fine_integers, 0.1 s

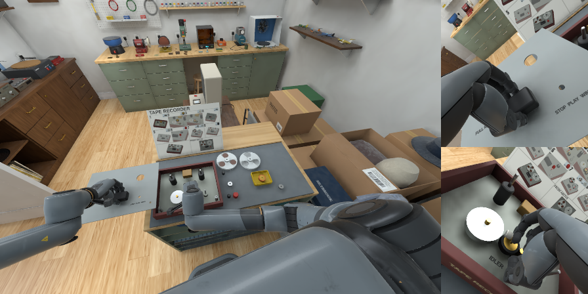R 448 13 52, 1 1 -100, 100 -4 1, 11, tips 17 27 108, 26 65 108, 6 44 75, -13 40 67. L 504 295 154, -1 0 -100, -99 14 1, 29, tips 18 -24 123, 26 -69 125, 6 -69 124, -15 -69 121. Base. Head -19 49. Camera 124 -26 753, 62 -22 -75, -33 -94 0
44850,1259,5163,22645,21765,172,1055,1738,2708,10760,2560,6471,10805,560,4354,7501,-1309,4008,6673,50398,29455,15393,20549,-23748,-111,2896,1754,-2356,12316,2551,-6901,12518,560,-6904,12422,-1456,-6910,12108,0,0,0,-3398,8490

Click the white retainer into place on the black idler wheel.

44725,1206,5349,22662,21786,73,1073,1730,2698,10725,2586,6526,10919,560,4363,7438,-1329,4008,6637,50418,29446,15587,20580,-23786,-59,1409,2453,-7257,9815,2249,-3726,11203,560,-5114,11567,-1656,-6310,12008,-3,0,-4,-3393,8493
